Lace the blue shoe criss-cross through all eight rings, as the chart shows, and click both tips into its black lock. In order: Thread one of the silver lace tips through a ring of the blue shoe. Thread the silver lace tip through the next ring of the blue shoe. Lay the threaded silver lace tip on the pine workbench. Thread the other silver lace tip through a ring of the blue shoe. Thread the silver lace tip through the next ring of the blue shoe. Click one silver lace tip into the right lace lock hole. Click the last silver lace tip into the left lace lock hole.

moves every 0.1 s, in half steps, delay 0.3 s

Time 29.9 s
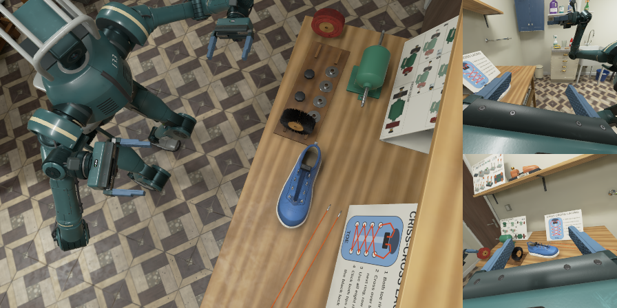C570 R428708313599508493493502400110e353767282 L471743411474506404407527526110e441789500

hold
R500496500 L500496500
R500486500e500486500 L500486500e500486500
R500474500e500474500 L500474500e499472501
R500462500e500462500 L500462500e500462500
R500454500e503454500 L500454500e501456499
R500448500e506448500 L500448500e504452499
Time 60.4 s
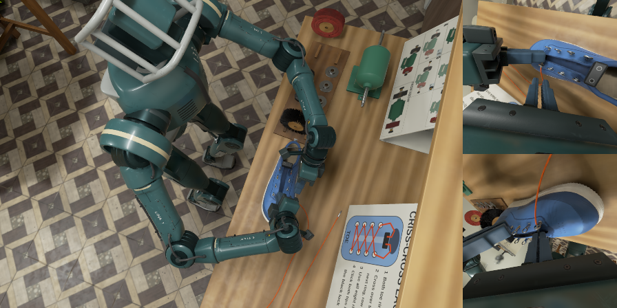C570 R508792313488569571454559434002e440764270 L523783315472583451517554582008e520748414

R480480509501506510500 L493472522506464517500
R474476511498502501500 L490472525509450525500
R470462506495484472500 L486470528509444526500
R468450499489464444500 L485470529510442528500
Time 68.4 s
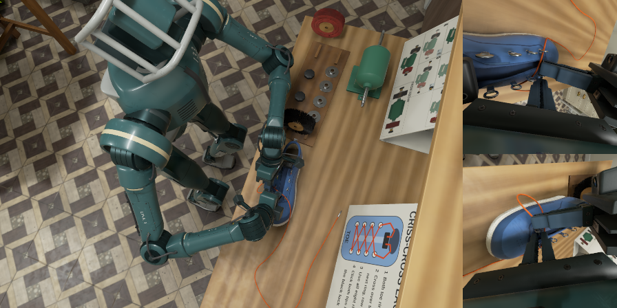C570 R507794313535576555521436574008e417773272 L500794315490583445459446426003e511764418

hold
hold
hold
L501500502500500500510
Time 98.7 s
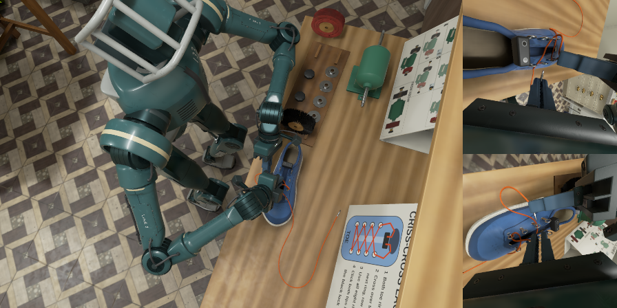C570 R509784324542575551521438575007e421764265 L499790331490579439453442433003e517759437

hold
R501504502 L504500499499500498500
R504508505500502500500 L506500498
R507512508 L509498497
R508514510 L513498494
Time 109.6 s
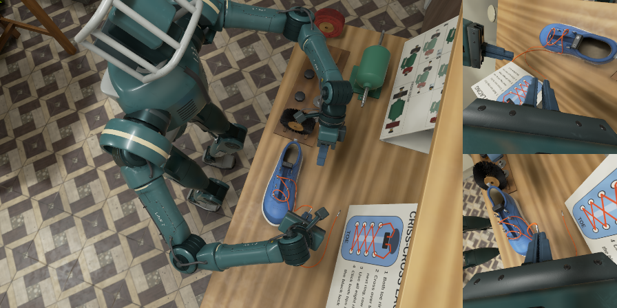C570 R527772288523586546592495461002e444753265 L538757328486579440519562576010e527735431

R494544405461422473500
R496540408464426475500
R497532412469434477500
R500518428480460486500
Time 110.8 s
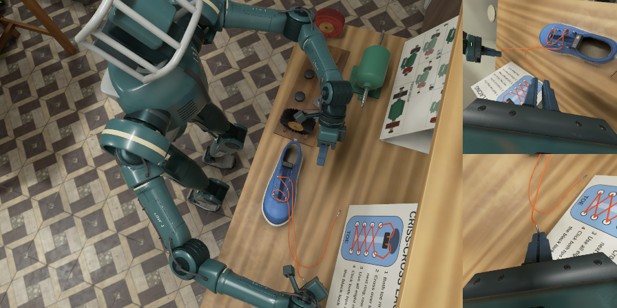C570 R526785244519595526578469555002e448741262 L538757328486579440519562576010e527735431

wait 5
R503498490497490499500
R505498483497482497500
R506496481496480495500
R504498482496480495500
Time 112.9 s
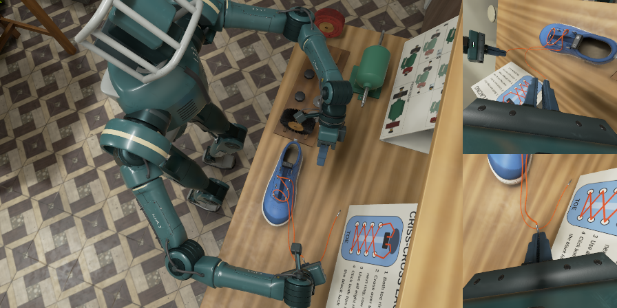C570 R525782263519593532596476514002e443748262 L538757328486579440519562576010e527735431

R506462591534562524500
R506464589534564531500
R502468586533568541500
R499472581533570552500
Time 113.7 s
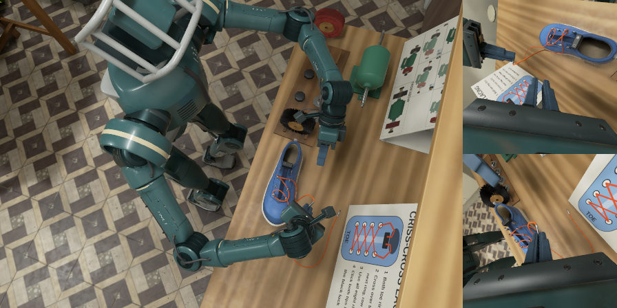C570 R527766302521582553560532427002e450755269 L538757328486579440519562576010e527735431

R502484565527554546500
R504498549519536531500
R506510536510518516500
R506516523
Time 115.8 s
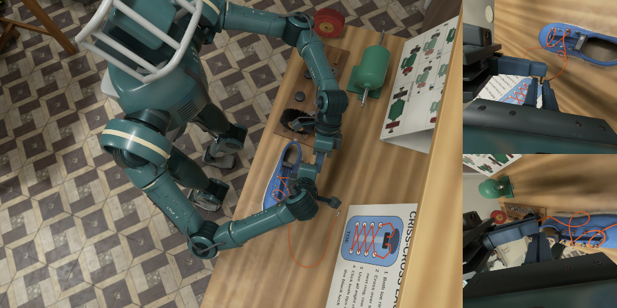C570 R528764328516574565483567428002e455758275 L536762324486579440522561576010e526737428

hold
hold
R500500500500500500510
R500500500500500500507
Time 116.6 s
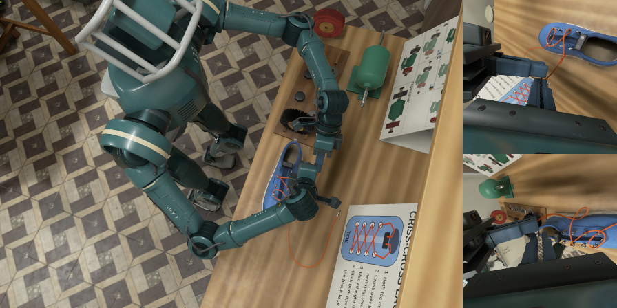C570 R528764328516574565483567428008e455758275 L536762324486579440522561576003e526737428

R495484485 L498504501501498502500
R484496484505492507500 L491518503501492508500
R473516488509484514500 L485536505503484514500
R466536495510478518500 L479550507507476519500
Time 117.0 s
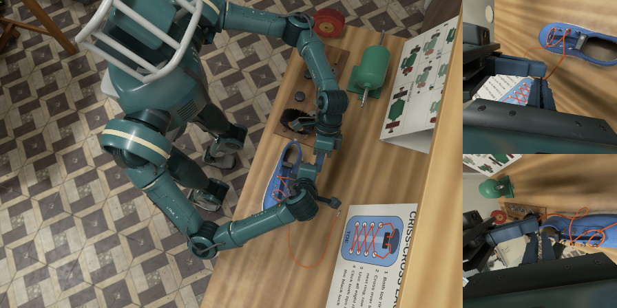C570 R528762326516574565483567428008e455757274 L536762324486579440522561576003e526737428

R462548501511476519500e493504498 L477554508507474521500
R463550504513476519500e494498496 L479556512505476520500
R470550506512478517500e496496495 L483556512503480516500
R480552509506486511500e496504499 L488556515503488509500
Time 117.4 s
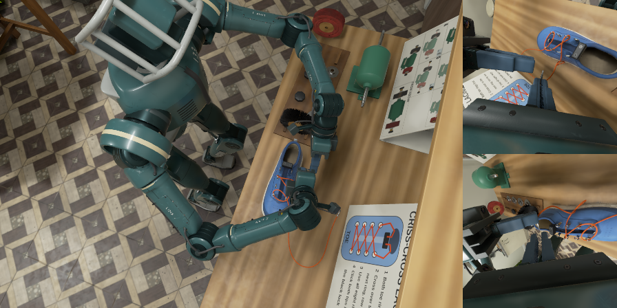C570 R522767324500571571485570430008e454758274 L532770325485579441504560580003e525742430

R489552510501496504500 L493550515
R495544510 L494540513500500500500
R498530507 L495530510
R499516504
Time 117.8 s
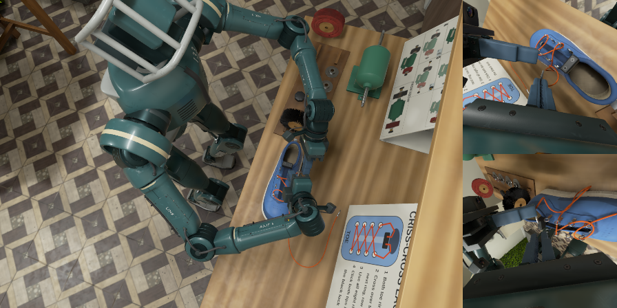C570 R516778326483565574486573433008e452759274 L529782328485580441488557581003e523748434

L501504502
hold
hold
hold
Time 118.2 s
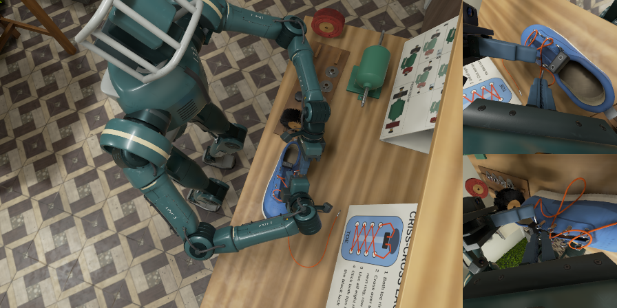C570 R515784327484565574486573433008e451761275 L528787330485579441488558581003e522750436

hold
hold
hold
hold
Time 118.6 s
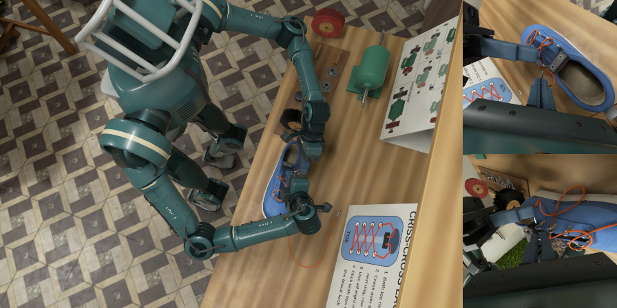C570 R515784327484565574486573433008e451761275 L528787330485579441488558581003e522750436

hold
hold
R499502504 L497500499
R497506510 L493500498
R496512514 L489500498
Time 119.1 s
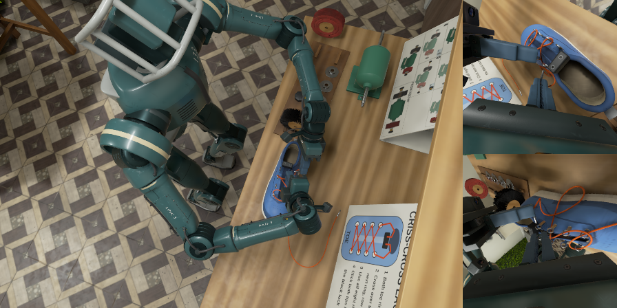C570 R515784327484565574486573433008e451761275 L528787330485579441488558581003e522750435

R497512516 L485498499
R498510511 L483496500
R496506508 L484496501
L487498500
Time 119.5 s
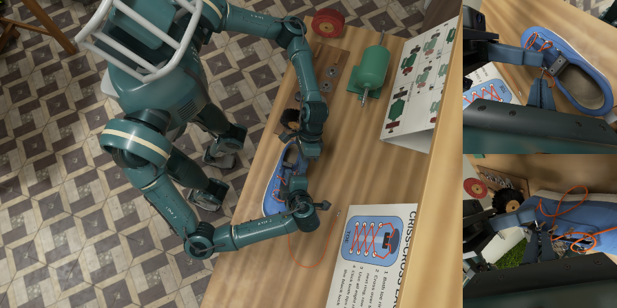C570 R515786330484565574486573433008e451762275 L526787330485579441488558581003e522750435

R501502502 L491500499
L496500499
hold
hold
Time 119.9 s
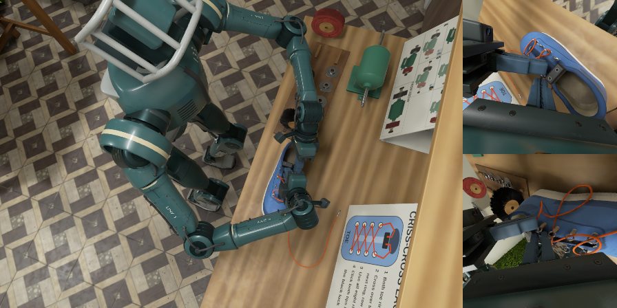C570 R514787331484565574486573433008e451763276 L523787330485580441488558581003e522751436

R500500500500500500492
hold
L500500500
hold
L500500500500500500510
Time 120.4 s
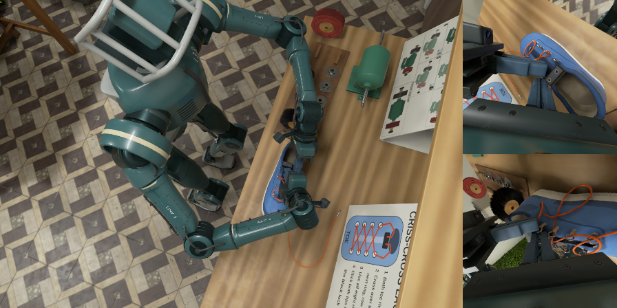C570 R515787331484565574486573433003e451763276 L523787330485579441488558581003e522751436

L500500500500500500506
hold
hold
hold
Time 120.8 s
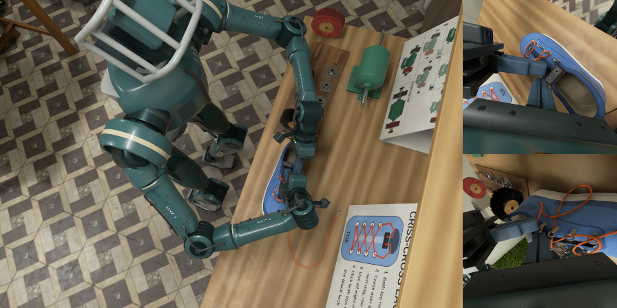C570 R514787331484565574486573433002e451763276 L523787330485580441488558581012e522751436

L504494505
L506486511
L511474519
L514470523
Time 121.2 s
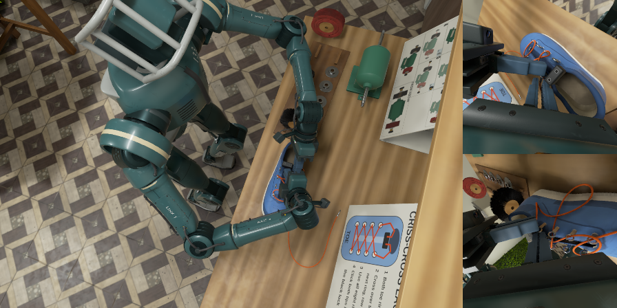C570 R514787331484565574486573433002e451763276 L523786330485580441488557581008e522750436

L510480516
hold
L500500500
hold
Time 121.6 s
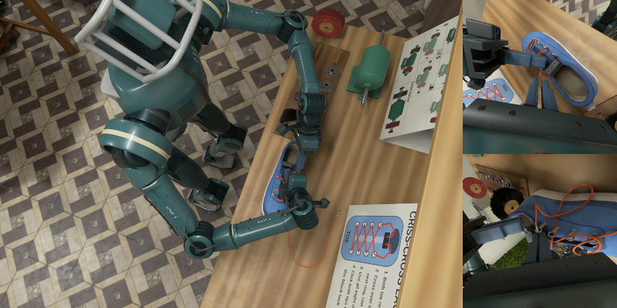C570 R514787331484565574486573433002e451763276 L525781334485579441488558581008e523748440

R500500500499500503500 L500498500
R498500501499500509500 L501494504
R494498502501500515500 L503490508
R488494502500502523500 L505484513
R486490503498506530500 L503478516
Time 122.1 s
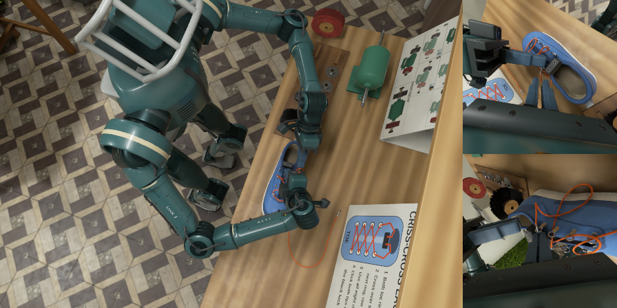C570 R514787331482565574484572433002e451762276 L526780334485579441489558581008e523748440

R486486503498510530500 L504476518
R484484503498514524500 L504476518
R481482507496516514500 L502476518501494504500
R482480508496518508500 L498474518501488508500
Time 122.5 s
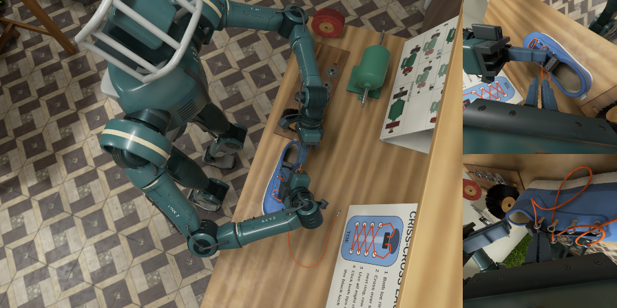C570 R512785332472561575467567433002e454761277 L526776338485579441489558581008e523746443

R490466508496522499500 L496472520502482512500
R504448505494528494500 L497470522505474515500
R522428501492532488500 L495470521506472517500
R537414496492534482500 L493470522506472517500
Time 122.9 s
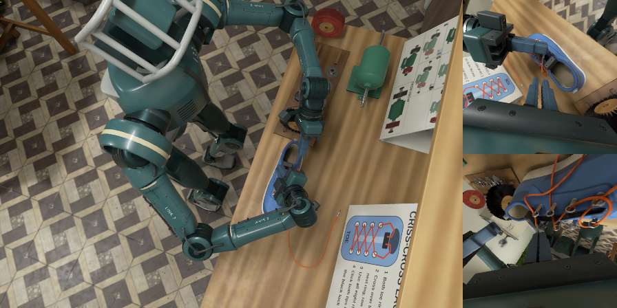C570 R508779333480562576454562437002e448761273 L526770342485579441479556580008e524743447

R544406493491536480500 L493470522505470520500
R546406492491536480500e512468487 L493470523505470520500
R542410494491534480500e516470492 L493470522506472517500
R536416494493532479500 L495468521506472517500
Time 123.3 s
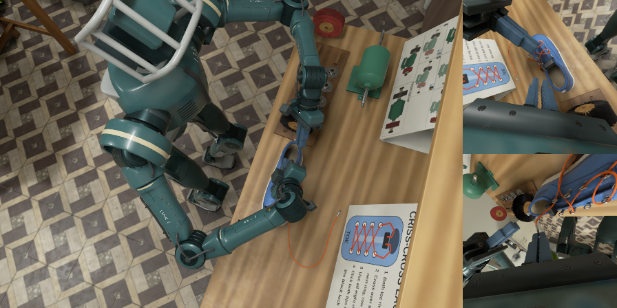C570 R515762333507568573446564446002e447755268 L525764347488580441454548575008e524740451

R528432495493530481500 L495468521505472520500
R522444497493526486500 L493470523505470520500
R519450500494524487500 L493470523506470517500
R519450500493524486500 L493470522506472517500
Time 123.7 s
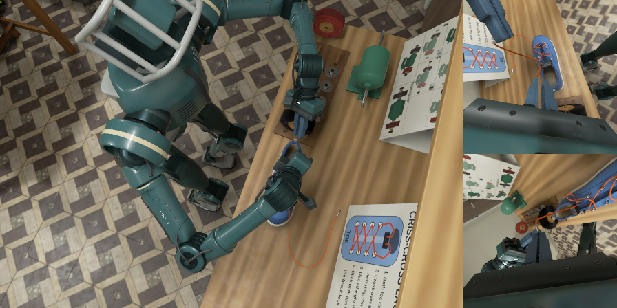C570 R523744331534569564443569455002e450748266 L523757351489581442433537564008e524737454

R516450499495526485500 L493470522506472517500
R516450497495526485500 L493470522506472517500
R516450497493524486500 L493470523507472519500
R518456498494524487500 L495470523505470520500
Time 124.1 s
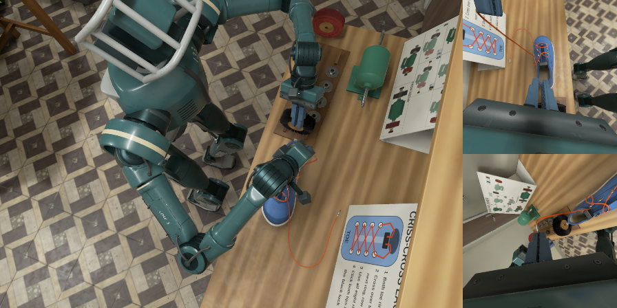C570 R528732331553567552443573463002e453742265 L522750357491582443416525549008e524734457

R520488495494522500500 L493470523504470518500
R520526491494520513500 L493470522506472517500
R521566486496518525500 L494474519505476515500
R521592486497516535500 L495478515505480513500e500482511
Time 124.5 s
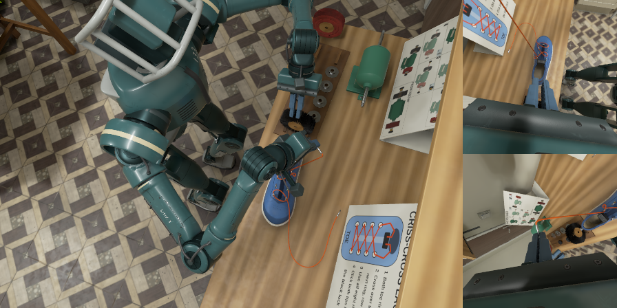C570 R531725330565566538442575469002e457737266 L520744362492583444405510529008e524730460

R522604484499514539500 L497488510503488508500e499484509
R522604484499514540500
R520602485499516539500
R519600487497516539500
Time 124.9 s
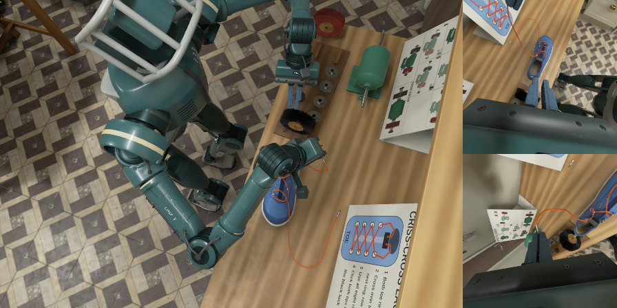C570 R536743327552581529423558476002e460739269 L519739365492584446401500515008e524726462

R521600486497514539500
R521598486499514539500
R519598487499516539500
R516596492498516537500
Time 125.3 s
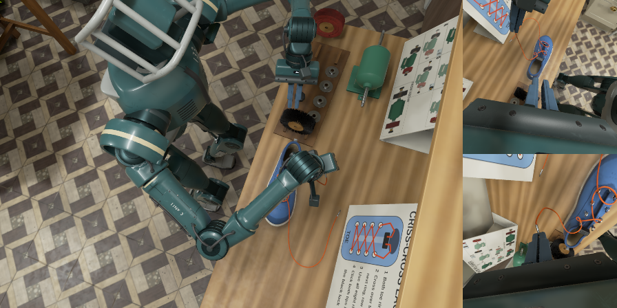C570 R540765324528593523406532485002e466743276 L519739365492584446401500515008e524726462

R517594507494520525500
R518590521490524514500
R516588535489526504500
R514584546486528496500
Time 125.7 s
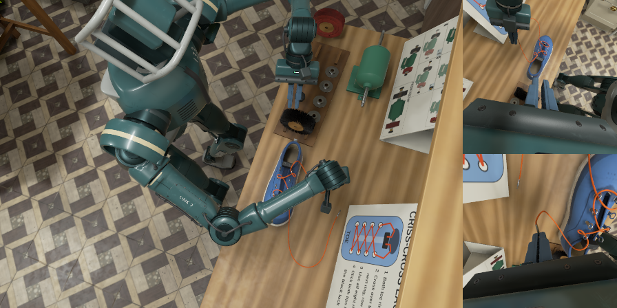C570 R544786323505598519400506497002e472746285 L519739365492584446401501515008e524726462

R513574550487528492500
R513564550489524493500
R510550541494514494500
R507534532497506497500
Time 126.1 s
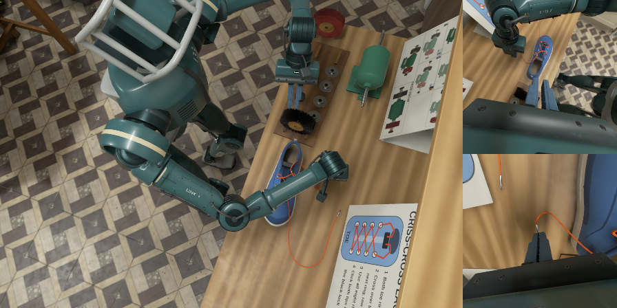C570 R547805332508599508402507517002e475752295 L519739365492584446401501515008e524726462

R505522520499504498500
R503512514500502500510
R502506506500500500509
hold
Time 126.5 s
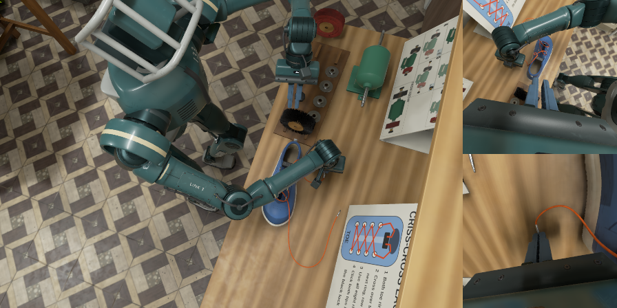C570 R549813339511599504404510524002e477755302 L519739365492584446401501515008e524726462

hold
R498496501
R496478499
R496458499500500500503
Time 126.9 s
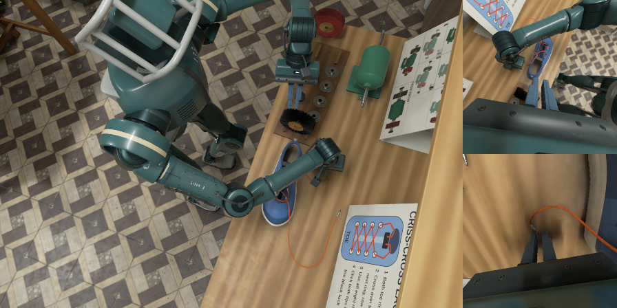C570 R549814340511599504404510524011e477755302 L519739365492584446401500515008e524726462

R495448498
R495452498
R497472499
hold
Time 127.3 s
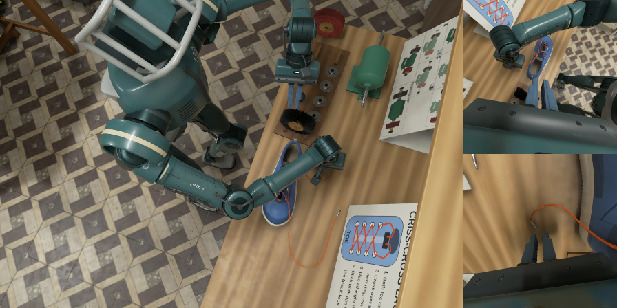C570 R548806340512599504404510524014e477753300 L519739365492584446401500515008e524726462

R500500500
hold
hold
hold
R496496482501502497500
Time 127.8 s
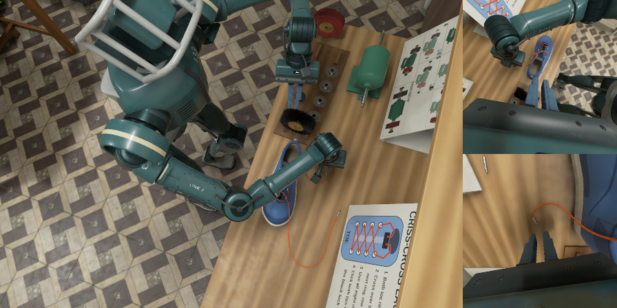C570 R548802340511599504404510524014e477752299 L519739365492584446401500515008e524726462

R495492461501506496500
R498490439502512495500
R504490427502514495500
R515498421501510496500
R526506423501508496500
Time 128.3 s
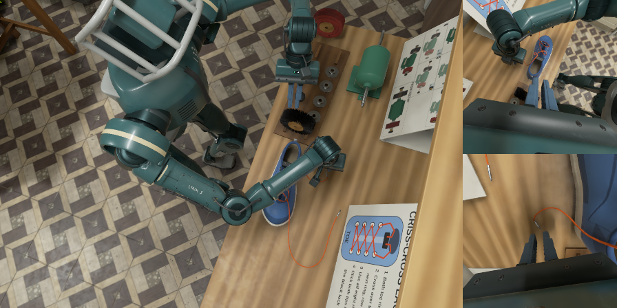C570 R548801334514599504405512528014e474752293 L519739365492584446401501515008e524726462

R534510422501508496500
R535512424501508497500
R530518434501506504500
R525522451500504511500
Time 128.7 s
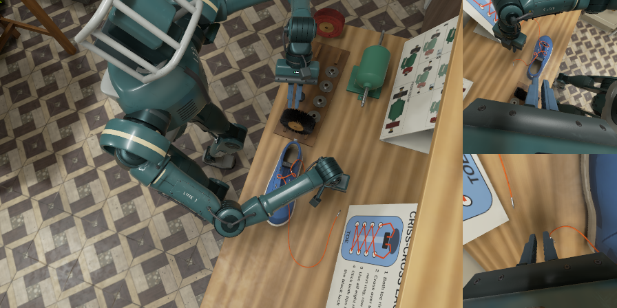C570 R552802317517598504408515536014e472750288 L519739365492584446401500515008e524726462

R520520472498502513500
R512516487498500513500
R505508496499500509500
hold
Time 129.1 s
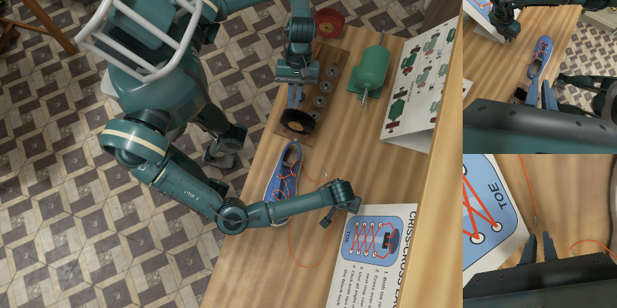C570 R558806304512599504409510539014e477746294 L519739365492584446401501515008e524726462

R497500499498500501500
hold
hold
R500518500
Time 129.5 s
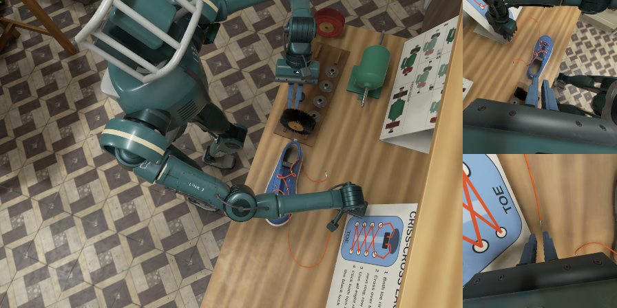C570 R559807303507600503408505539014e480744298 L519739365492584446401501515008e524726462

R501536502
R501536502
R501524502
R500512500
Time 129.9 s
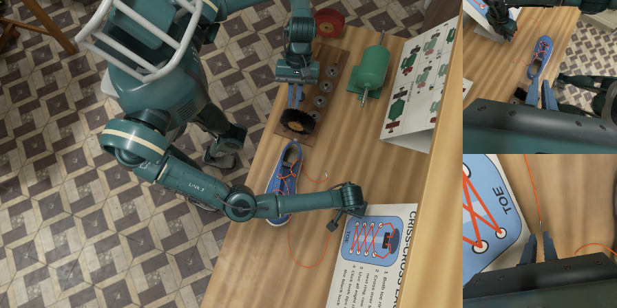C570 R559810303507600503408505539014e480746299 L519739365492584446401501515008e524726462

R500504500
hold
R500500500
hold
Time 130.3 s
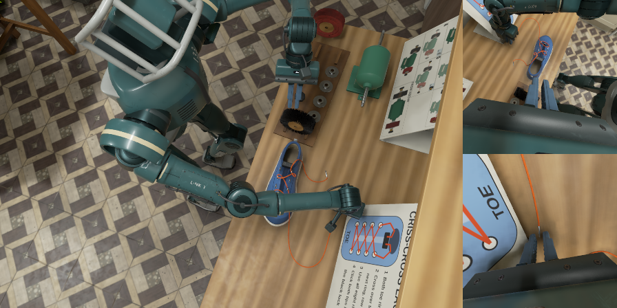C570 R559814304507600503408505539014e481746301 L519739365492584446401500515008e524726462

R500504500
R500506500
R500506500
R500508500
hold
R500508500500500500486
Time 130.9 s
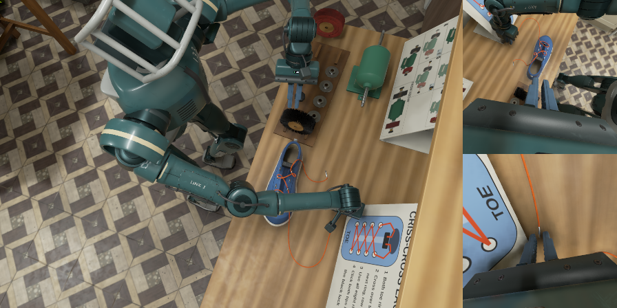C570 R559815303507600503408505539014e481746301 L519739365492584446401501515008e524726462

hold
hold
R504506499
hold
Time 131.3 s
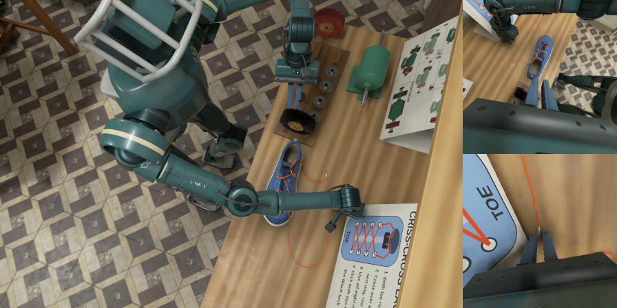C570 R558815304506600503408505539004e481746302 L519739365492584446401501515008e524726462

hold
R496488501
R492472503
R488450502
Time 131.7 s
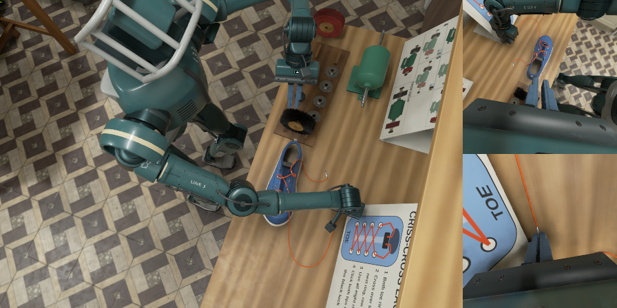C570 R559815304507600503408505539003e481746302 L519739365492584446401501515008e524726462

R484432503499494498500
R483420500492462490500
R483412495483430481500
R483408493478414474500
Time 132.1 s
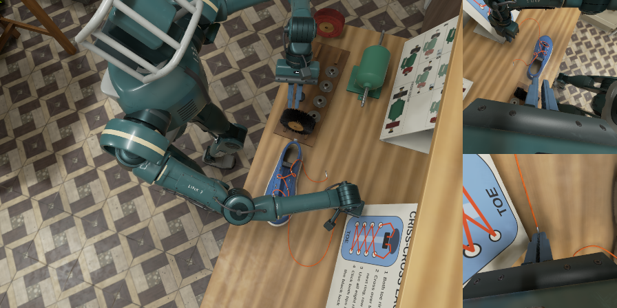C570 R556805304508600502407507537003e477746293 L519739365492584446401500515008e524726462

R481408494477408472500
R481408494476406472500
R482408496476406474500
R482408498478408474500
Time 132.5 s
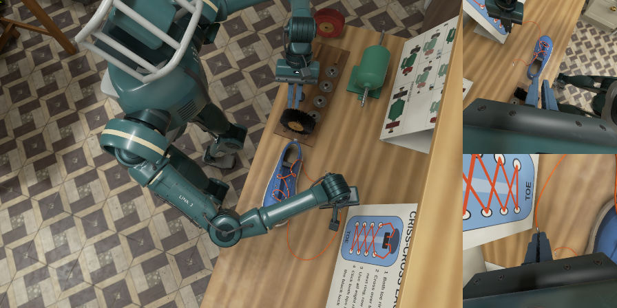C570 R552785303526596498406525477003e468741277 L519739365492584446401500515008e524726462

R482406498477408472500
R478406499477406472500
R477406502477406472500
R477408502477408472500
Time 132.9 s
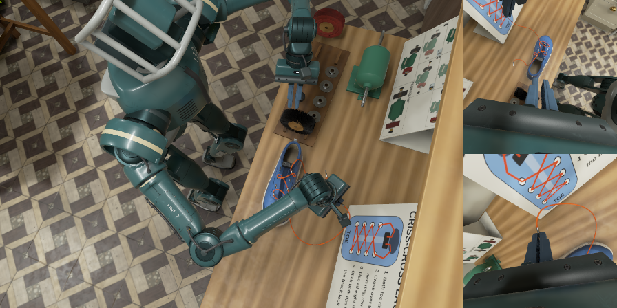C570 R548765302545589507451531419003e458734266 L519739365492584446401500515008e524726462

R475408500475408471500
R476412498464416468500
R477416495451424462500
R478416497445428458500
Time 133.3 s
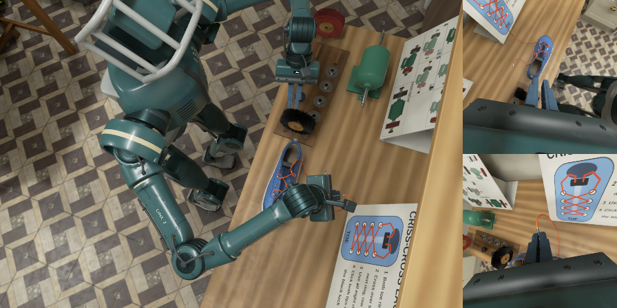C570 R543744302552581527522518404003e451728260 L519739365492584446401500515008e524726462

R475416496442432456500
R475416496442432456500
R475416496442432456500
R476416498442432456500
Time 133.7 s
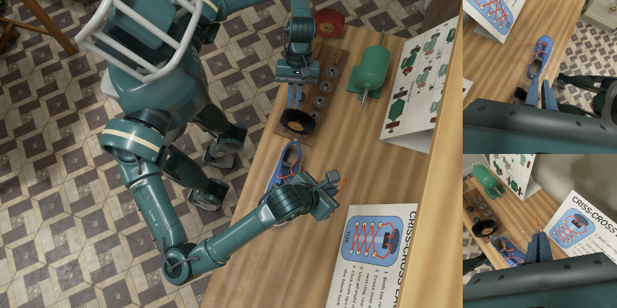C570 R538725301561575527567470433003e447722258 L519739365492584446401500515008e524726462

R477416500442432455500
R475416500442432455500
R474416498442432456500
R474416498442432456500
